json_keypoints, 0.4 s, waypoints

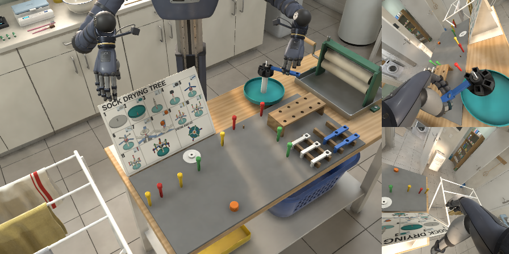R 546 -240 1194, 0 0 -100, 100 0 0, 96, tips 15 -12 123, 21 106 124, 4 106 125, -13 107 122, -28 104 102. L 251 432 1027, 0 -1 -100, -94 35 0, 22, tips 15 -27 124, 24 -64 125, 6 -64 125, -10 -42 56, -22 -41 51. Base. Camera 1545 81 1984, -71 -5 -71, -1 100 -5
{"right": {"points": [545.9, -239.9, 1314.4, 487.8, -239.9, 1194.5, 603.8, -239.9, 1194.3], "thumb": [15.0, -12.1, 123.1], "index": [21.1, 105.7, 124.2], "middle": [4.0, 106.3, 125.3], "ring": [-12.5, 106.7, 121.6], "little": [-28.2, 104.4, 102.2]}, "left": {"points": [250.9, 433.0, 1147.3, 231.5, 439.3, 1027.2, 270.7, 424.6, 1027.4], "thumb": [14.9, -27.4, 124.0], "index": [24.0, -64.1, 125.1], "middle": [6.4, -64.4, 124.8], "ring": [-9.7, -41.6, 56.3], "little": [-21.6, -41.2, 50.8]}, "base": [0.0, 0.0, 0.000]}

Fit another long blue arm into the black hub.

{"right": {"points": [545.4, -240.1, 1314.5, 487.3, -240.1, 1194.5, 603.3, -240.1, 1194.4], "thumb": [14.9, -12.0, 123.1], "index": [21.1, 105.6, 124.3], "ring": [-12.6, 106.7, 121.6]}, "left": {"points": [262.8, 439.6, 1170.2, 228.2, 451.7, 1050.2, 296.6, 425.8, 1050.2], "thumb": [14.9, -12.8, 124.0], "index": [24.0, -80.8, 125.1], "middle": [6.4, -81.2, 124.9], "ring": [-9.7, -40.5, 63.8], "little": [-21.2, -39.5, 57.1]}, "base": [0.0, 0.0, 0.001]}
